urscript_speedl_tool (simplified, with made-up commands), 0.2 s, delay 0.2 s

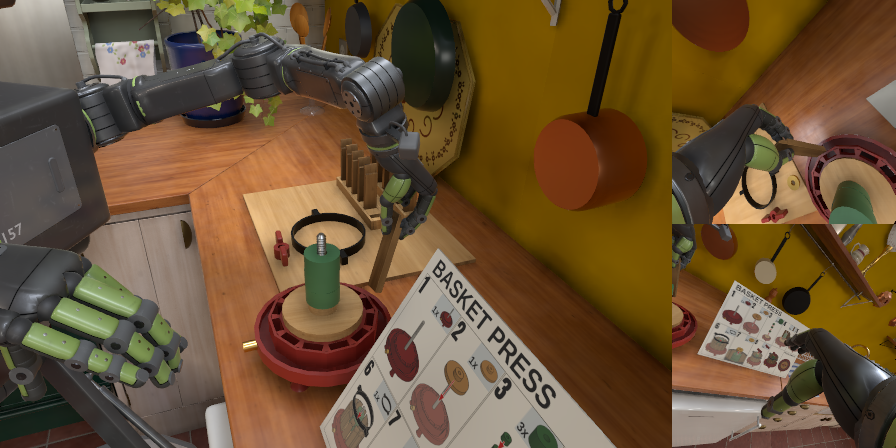R -177 280 267, 33 94 1, 94 -33 2, 96, tips 15 -12 123, 21 106 124, 4 106 125, -13 107 122, -28 104 102. L 86 400 662, -30 95 0, -91 -29 -31, 7, tips 15 -37 124, 24 -58 125, 6 -59 125, -10 -43 56, -22 -42 51. Base. Camera 1502, 0 51 86, 100 1 0

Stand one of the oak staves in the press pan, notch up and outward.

right: speedl(in_tool([0.003, 0.000, -0.001, 0.00, 0.00, 0.00]), a=5)
right: rq_move(0)
right: set_thumb([0.000, 0.000, 0.000])
right: set_index([0.000, 0.000, 0.000])
right: set_middle([0.000, 0.000, 0.000])
right: set_ring([0.000, 0.000, 0.000])
right: set_little([0.000, 0.000, 0.000])
left: speedl(in_tool([0.004, 0.005, 0.006, 0.00, 0.00, 0.00]), a=5)
left: rq_move(255)
left: set_thumb([0.000, 0.000, 0.000])
left: set_index([0.000, 0.000, 0.000])
left: set_middle([0.000, 0.000, 0.000])
left: set_ring([0.000, 0.000, 0.000])
left: set_little([0.000, 0.000, 0.000])
set_base([0.000, 0.000, 0.00])
